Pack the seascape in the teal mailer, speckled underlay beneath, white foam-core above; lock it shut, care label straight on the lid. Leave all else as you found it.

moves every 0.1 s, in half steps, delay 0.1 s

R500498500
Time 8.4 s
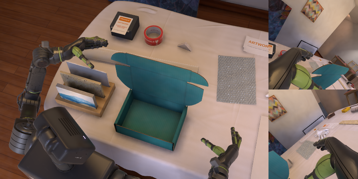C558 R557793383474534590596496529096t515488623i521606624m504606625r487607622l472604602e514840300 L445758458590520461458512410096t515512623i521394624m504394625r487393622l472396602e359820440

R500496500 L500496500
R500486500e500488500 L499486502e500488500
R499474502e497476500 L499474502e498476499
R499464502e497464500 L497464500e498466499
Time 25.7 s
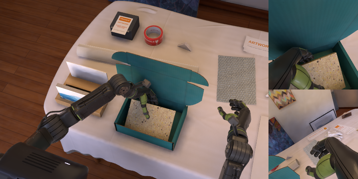C558 R563773403458547577588500548035t515522624i521571625m504572625r488573622l472574609e534791294 L494813424534581452466463414082t515502624i521405625m504405625r488404622l473406607e404774386

L497516499514500497500m500499500
L497518497516502496500
L497520497516502496500
L499520496516500496500
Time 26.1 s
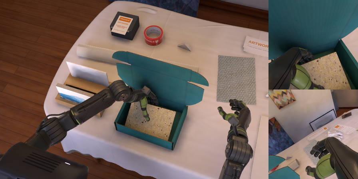C558 R563773403458547577588500548035t515522624i521571625m504572625r488573622l472574609e534791294 L494817425535585461465473410082t515502624i521405625m504404625r488404622l473406607e402777384

L499522496514500497500
L499520496512500497500
L497520497510500498500m500501500
L497518497508500499500
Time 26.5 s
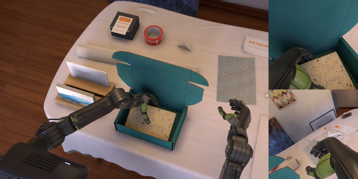C558 R563773403458547577588500548035t515522624i521571625m504572625r488573622l472574609e534791294 L495822425536588469464483408082t515502624i521405625m504404625r488404622l473406607e400781381

L496520495507500497500e492508497
L499520496507500497500
L499520496508500499500
L499512496507500497500
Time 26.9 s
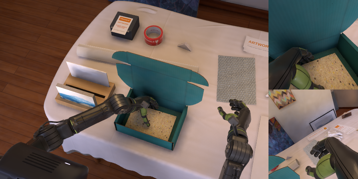C558 R563773403458547577588500548035t515522624i521571625m504572625r488573622l472574609e534791294 L494827424537589474464488407082t515502624i521405625m504405625r488404622l473406607e398783380

L497506499507500497500
L499504503507500497500
L500502504507500497500r499501500
L499500503506500498500
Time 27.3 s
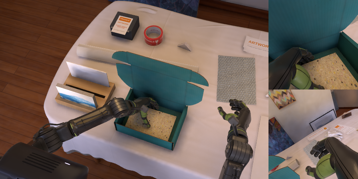C558 R563773403458547577588500548035t515522624i521571625m504572625r488573622l472574609e534791294 L495829425539590479463495407082t515502624i521405625m504405625r488404621l473406607e397785379

hold
hold
hold
L497474499t500488500i500513500m500512500r500512500l500512502
L497450499
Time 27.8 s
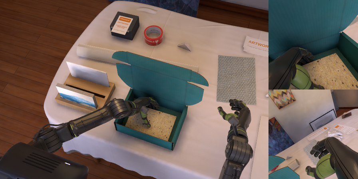C558 R563773403458547577588500548035t515522624i521571625m504572625r488573622l472574609e534791294 L495829425539590481463496407082t515502624i521405625m504405625r487404621l473406607e397785378

L495434498t500488500i500512500m500512500r500512500l500508501
L490430495499500498500t500499500i500501500m500501500r500506500l499502500
L479420491497500497500t500493500i500504500m500502500r500504500
L465416488492500497500t499497500i500503500m500503500l500501500
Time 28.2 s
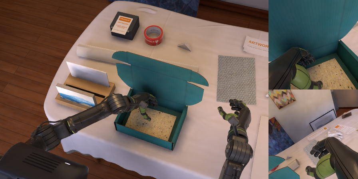C558 R563773403458547577588500548035t515522624i521571625m504572625r488573622l472574609e534791294 L494817425540590481464497407057t516489625i521418625m504417625r487418621l473417609e395783381

L454412486490500497500t499496500i500503500l500501500e462478523
L447410484490500495500t500495500i500504500e457476523
L440410485490500495500t500501500i500501500e454478520
L435416487490500495500t500501500i500499500
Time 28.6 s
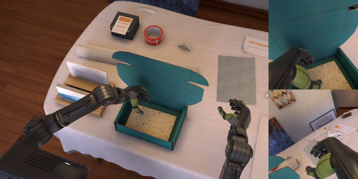C558 R563773403458547577588500548035t515522624i521571625m504572625r488573622l472574609e534791294 L485799422543587476464492407050t515485625i521421625m504420625r487420621l472418609e387779385

L421430496492502495500t500502500i500498500
L409448508495502493500
L400472518498502494500
L397490527500502496500
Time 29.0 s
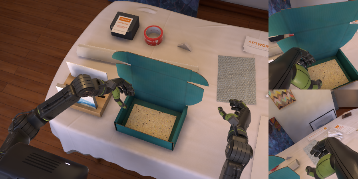C558 R563773403458547577588500548035t515522624i521571625m504572625r488573622l472574609e534791294 L469784421546584472463489408050t515486625i521421625m504420625r487420621l472418609e374776387

L396500532503504497500
L396502532505504496500
L396502532505502496500
L398504531504502494500
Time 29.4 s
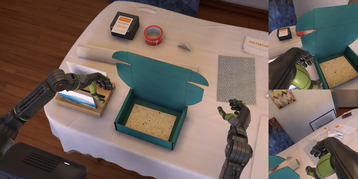C558 R563773403458547577588500548035t515522624i521571625m504572625r488573622l472574609e534791294 L447783428548583472461492408050t515486625i521421625m504420625r487420621l472418609e355774383

L398504531504502494500
L396504532505502496500
L396504532505502496500
L403506532505502496500
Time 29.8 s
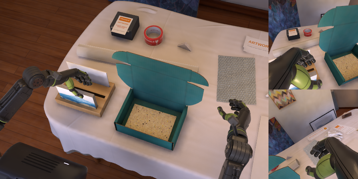C558 R563773403458547577588500548035t515522624i521571625m504572625r488573622l472574609e534791294 L425784435550582474459497409050t515486625i521421625m504420625r487420621l472418609e339771375

L422518532
L448532533502500499500
L479540530
L500538522
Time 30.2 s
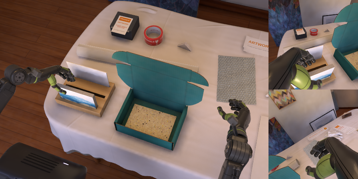C558 R563773403458547577588500548035t515522624i521571625m504572625r488573622l472574609e534791294 L408788442552582476458500409050t515486625i521421625m504420625r487420621l472418609e333768370

L506522510
hold
hold
hold
